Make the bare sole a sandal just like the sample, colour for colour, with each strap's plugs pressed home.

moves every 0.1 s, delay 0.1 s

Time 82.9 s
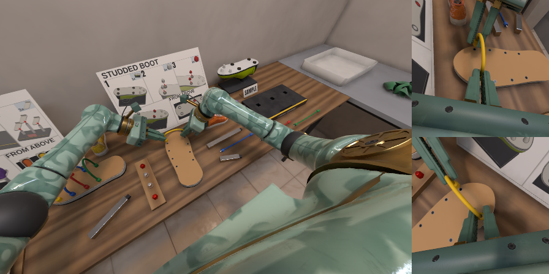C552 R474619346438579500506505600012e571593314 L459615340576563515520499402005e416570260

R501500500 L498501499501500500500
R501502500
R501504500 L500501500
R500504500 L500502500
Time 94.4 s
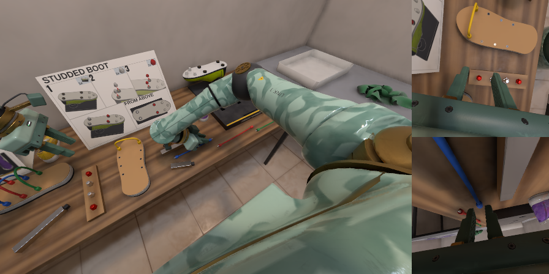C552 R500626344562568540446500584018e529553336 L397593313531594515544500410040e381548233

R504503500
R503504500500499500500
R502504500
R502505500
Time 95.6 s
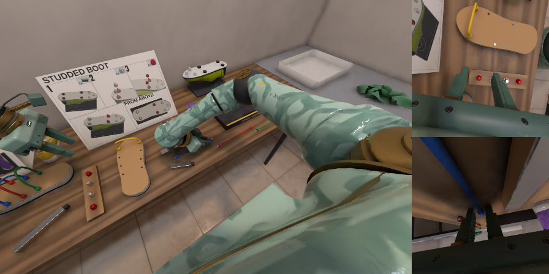C552 R501630345561568540445500584017e530556336 L397594313531594515544500410040e381548232

hold
hold
R501500500500500500483
R501500499
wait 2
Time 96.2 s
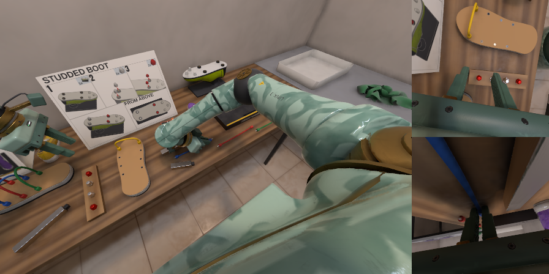C552 R501630345561568540445500584005e530556336 L397593313531594515544500410040e381548233

hold
R500497500 L501500500
R500494500500501501500 L502500500
R500489500499501502500 L504501500
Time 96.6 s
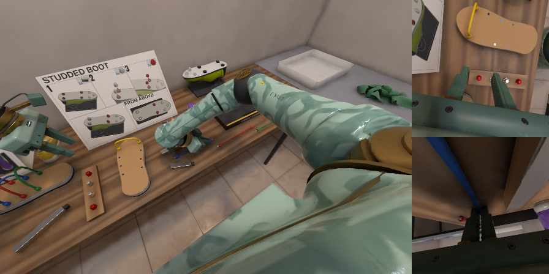C552 R501630344561568540445500584005e530555336 L397594313531594515544500410040e381548233

R499485499499502503500 L506502501501500500500
R499478498497503504500 L508503502
R498471498496504506500 L508504502501500501500
R497464497495506509500 L509504502501500501500
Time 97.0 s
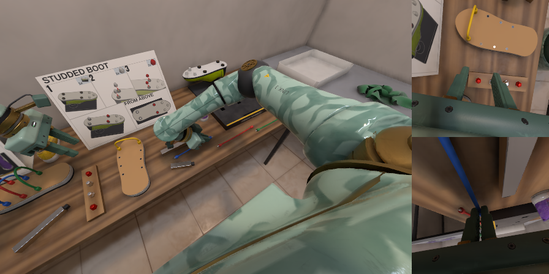C552 R501622344559573536448500585005e534547338 L400595314530594516544501410040e381549233

R496459496493508512500 L510504502502500501500
R495454495492510515500e529472506 L509504502
R494451495492511517500 L509504502501500500500
R491451494492512519500 L509504502501500500500
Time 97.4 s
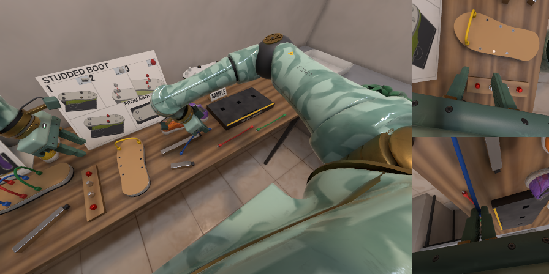C552 R499604342546586522459499591005e546534341 L403597315529594518544504410040e382551233

R486454492493512520500 L509503502
R480460489494512520500 L509503502501500501500
R474467486494512521500 L509504502502500501500
R466475484495512522500 L509505502
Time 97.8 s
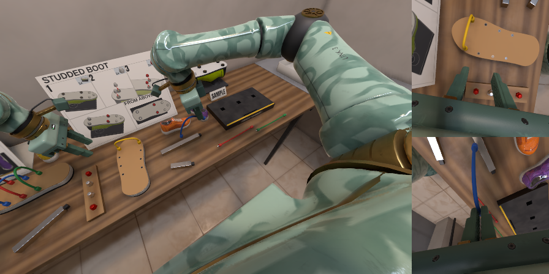C552 R492585338521597506476499597005e554527340 L407599316528594519544505410040e382552234

R459483481496513522500 L509504502501500500500
R453490477497512522500e491512501 L509504502501500500500
R449496475499512522500e487518502 L509504502
R447500476500512523500 L509504502502500501500
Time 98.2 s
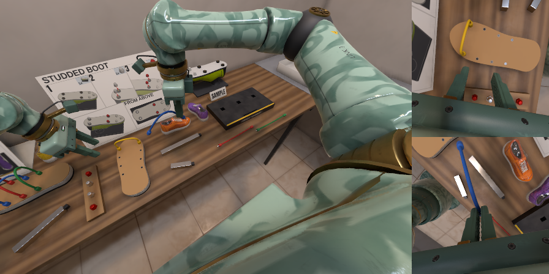C552 R474579330490599500495500600005e551531341 L411601318528594521544507410040e383554235

R448503476501512523500 L509504502
R452507479502512522500 L508503503
R457513482503512522500 L510504502501500500500
R465520486504512521500 L510504502
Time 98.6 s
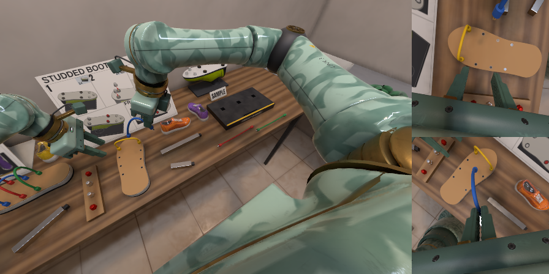C552 R452581320459591506513500599005e543540341 L415603319527593523544509411040e384555236

R473526489505511519500 L509504502502500501500
R481530492505508516500 L509504502
R488533495504507514500 L508504502
R494532498503505510500 L509504503501500500500
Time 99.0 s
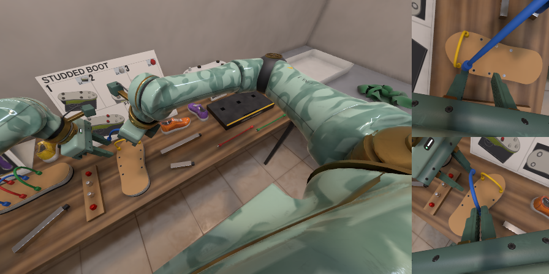C552 R441591316439577518528500596005e541555338 L419605320527593524544511411040e385556237

R498529498503503506500 L510504503
R499523499502502503500 L509503502501500501500
R500516499 L507503501501500501500
R501511499 L505502501501500500500
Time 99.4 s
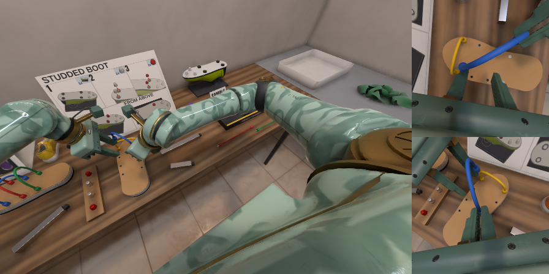C552 R440602315433571523532500595005e542564336 L422606321526593526544512411040e386558238

R501507500 L504502500501500500500
R500503500
hold
L500499500
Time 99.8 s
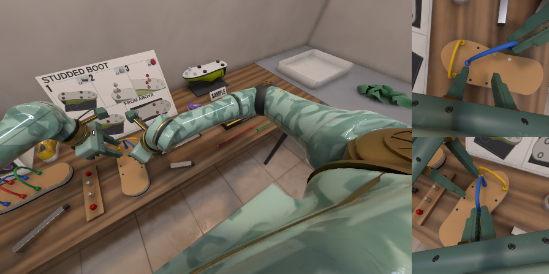C552 R440605315433571523532500595005e542565335 L424607321526593527544513411040e386558238

hold
hold
hold
hold
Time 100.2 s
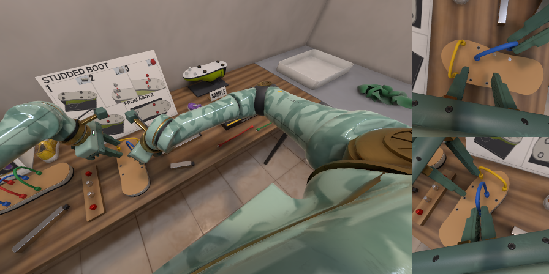C552 R440605315433571523532500595005e542565335 L424607321526593527544513411040e386558238

hold
hold
hold
hold
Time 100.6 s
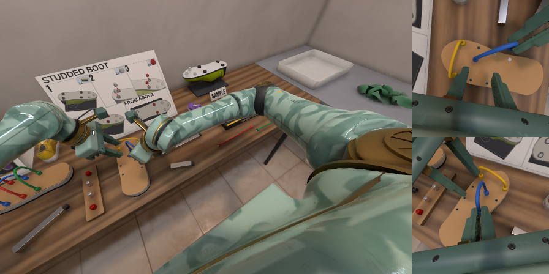C552 R440605315433571523532500595005e542565335 L424607321526593527544513411040e386558238

hold
hold
hold
hold
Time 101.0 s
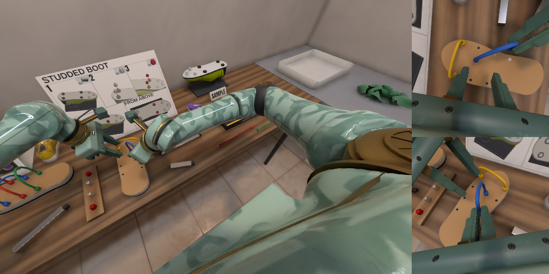C552 R440605315433571523532500595005e542565335 L424607321526593527544513411040e386558238

hold
hold
hold
hold
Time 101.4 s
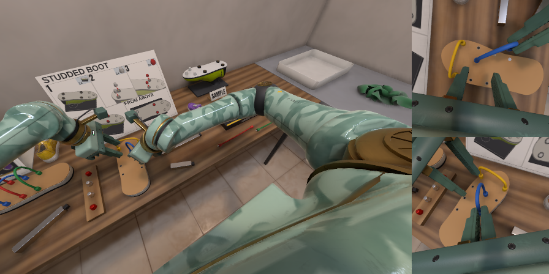C552 R440605315433571523532500595005e542565335 L424607321526593527544513411040e386558238

hold
hold
L501503501500500498493
L501508503500501496500
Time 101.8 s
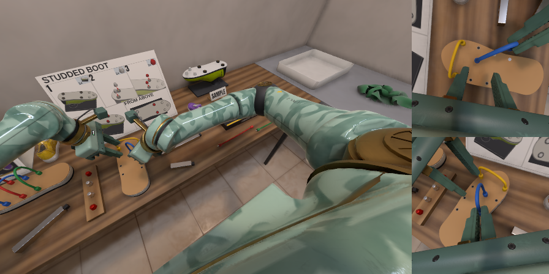C552 R440605315433571523532500595005e542565335 L424607321526593527544513411039e386559238

L502515506501503494500
L503519509501504492500
L505520510501504492500
L507519509501503494500
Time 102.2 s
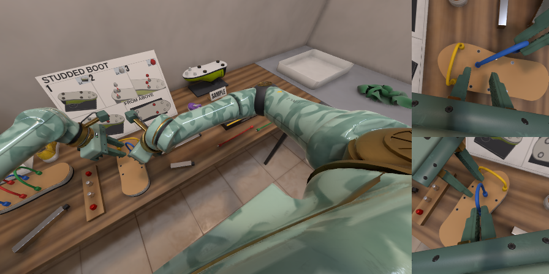C552 R440605315433571523532500595005e542565335 L425614325536590526541509409033e390565240

L508514507500501496500
L509509506500501498500
L508506504
L506503502
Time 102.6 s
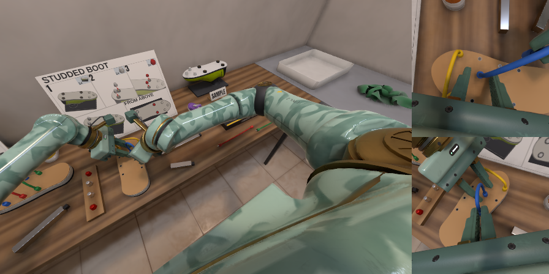C552 R440605315433571523532500595005e542565335 L428620328542587525539507408033e394568243

hold
hold
R501500500
hold
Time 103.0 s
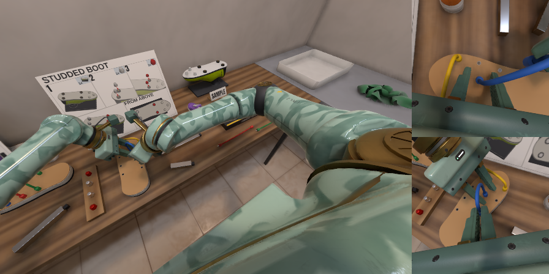C552 R440605315433571523532500595005e543565335 L429621328542587525539507408033e394568243

hold
L500500500500500500467
hold
hold
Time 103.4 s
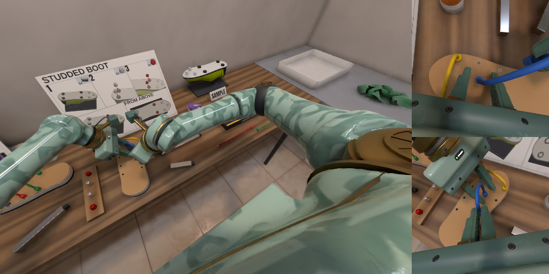C552 R440605315433571523532500595005e543565335 L429621328542587525539507408013e394568243

hold
R500500499
R499502500 L500497499500499500500
R498504501500500501500 L498494498499499500500
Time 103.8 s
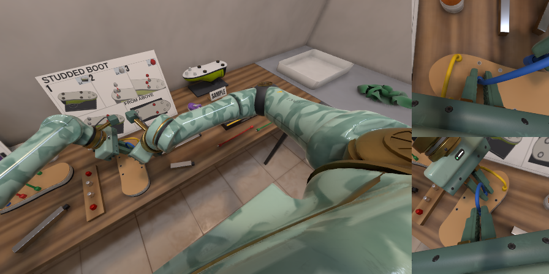C552 R440605315433571523532500595005e542565335 L429621328542587525539507408012e394568243

R496508502 L492493497498499500500
R495512503 L486493495497498500500
R494515504 L482494493497497499500
R494516504 L479496492497497499500
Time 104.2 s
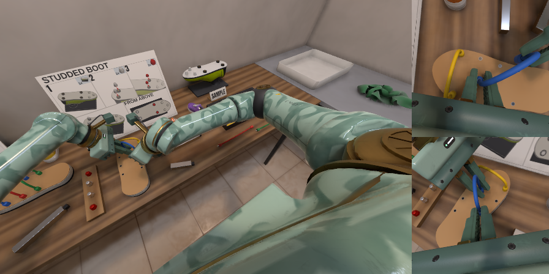C552 R438610316433570523532501595005e542568334 L425618327541588523542504409012e392566242

R496515503 L481499493497498499500
R498512502 L485501495497498500500
R499507500500500501500 L492502497
R499503500 L497503499
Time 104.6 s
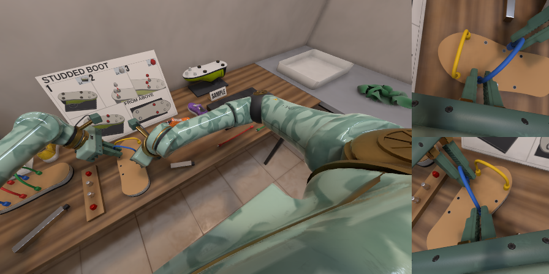C552 R436616318432570523532501595005e541571333 L417618324542589521545500411012e391565240

hold
L500500500
hold
hold
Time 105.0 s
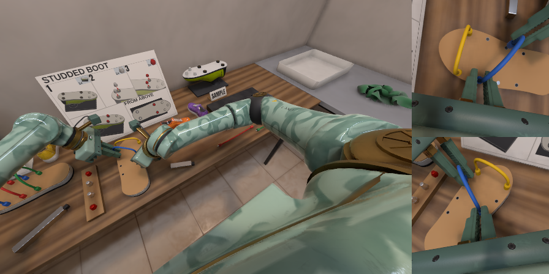C552 R436616318432570523532501595005e541572332 L417619324541589521545500411012e391565240

R500502499 L500502499
R500504500 L500504499501500500500
R500504500 L500504500
R501504500 L500503500
R501504499 L501504499
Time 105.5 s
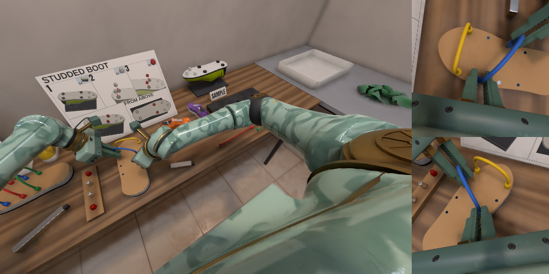C552 R435618318432570523532501595005e541573332 L417620324541588522545501411012e391566240

R501505499 L501505499
R500507499 L500507499
R500508500 L501509499
R501509500 L501510499
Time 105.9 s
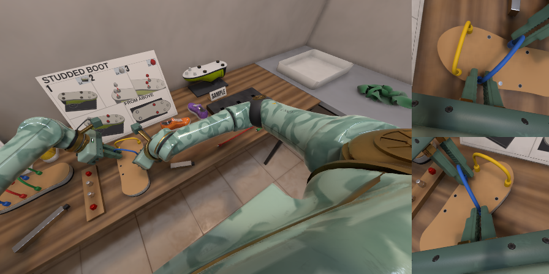C552 R435620318431569523532501595005e541574332 L417622324541588522545501411012e391567240

R501510500 L500511499
hold
hold
R500502501 L500503499
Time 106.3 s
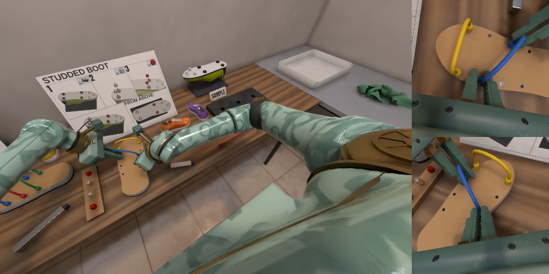C552 R435621318431569523532501595005e542575331 L416623325542588522545502411012e392568240

R500499501 L500500499
hold
R500500500
L500500499500500500500
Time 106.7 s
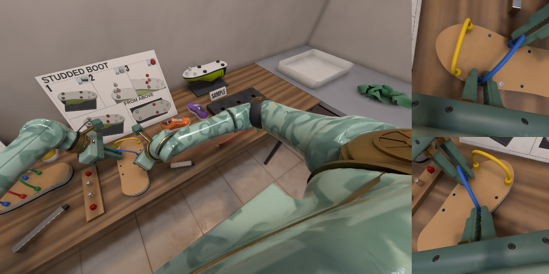C552 R436620318432569523532501595005e542574331 L417623324542588522545501411012e392568240

hold
R500500500500500499525 L501500499500500500518
hold
hold
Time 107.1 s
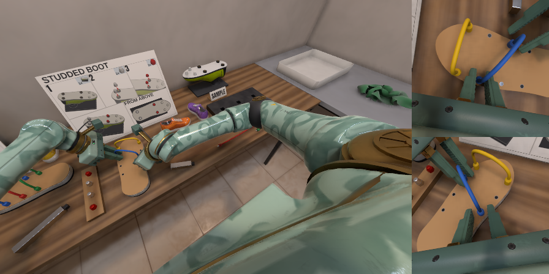C552 R436621318432570523532501595030e541574331 L417623324541588522545501411030e392568240

L500499500
R501499499
R503497498 L499498500
R507494498 L498496499
R513490498499498499500 L497492498
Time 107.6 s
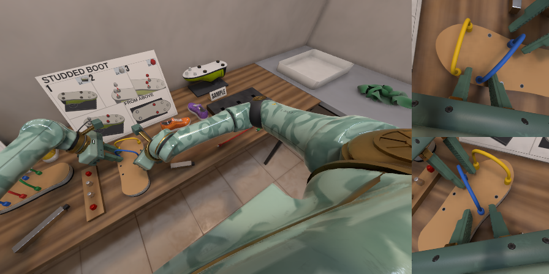C552 R437619317432570523532501595030e543574332 L416623324542588522545501411030e391568239

R520487498499497497500e515483509 L496490497e495491498
R531488502498494492500 L495487497
R541490506496490486500 L495486496
R551495512495485480500 L496486494499498500500
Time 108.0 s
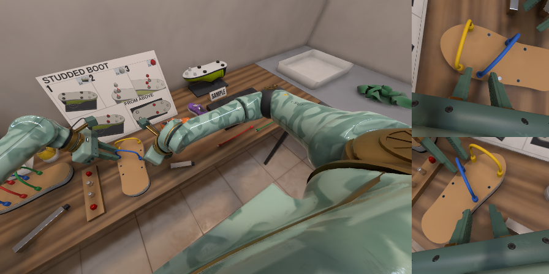C552 R450615318439578514523500597030e552564337 L414618323541588522545501411030e389564238

R558499517495482476500 L496486492499495500500
R562500519496481473500 L498487490499491501500
R564500521498480472500 L500487488499489501500
R565500522500479471500 L502487485499487502500
